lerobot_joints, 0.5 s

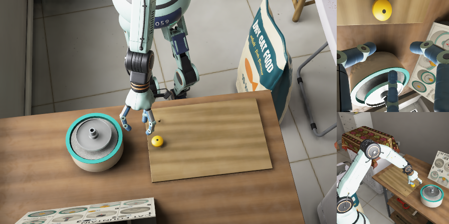R joints 26 32 102 13 14 2, 530 -271 126, 39 -19 -90, 69 -59 42, 62, tips 0 -39 146, 34 19 146, -34 19 147. Torso joints 269. Base. Camera 1322 -460 1622, -47 17 -87, 37 93 -1
{"j1.pos": 26.2, "j2.pos": 32.0, "j3.pos": 101.9, "j4.pos": 13.5, "j5.pos": 13.5, "j6.pos": 2.0, "grip.pos": 43, "thumb_x.pos": 0.0, "thumb_y.pos": -38.7, "thumb_z.pos": 146.3, "index_x.pos": 34.0, "index_y.pos": 19.4, "index_z.pos": 146.4, "middle_x.pos": -33.5, "middle_y.pos": 19.2, "middle_z.pos": 147.1, "t1.pos": 268.9, "forward.pos": 0.0, "left.pos": 0.0, "turn_left.pos": 0.0}

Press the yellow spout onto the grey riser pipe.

{"j1.pos": 21.0, "j2.pos": 35.8, "j3.pos": 102.3, "j4.pos": 14.5, "j5.pos": 11.0, "j6.pos": 5.6, "grip.pos": 43, "thumb_x.pos": 0.0, "thumb_y.pos": -38.7, "thumb_z.pos": 146.3, "index_x.pos": 34.2, "index_y.pos": 19.3, "index_z.pos": 146.3, "middle_x.pos": -33.4, "middle_y.pos": 19.1, "middle_z.pos": 147.1, "t1.pos": 269.0, "forward.pos": 0.0, "left.pos": 0.0, "turn_left.pos": 0.0}
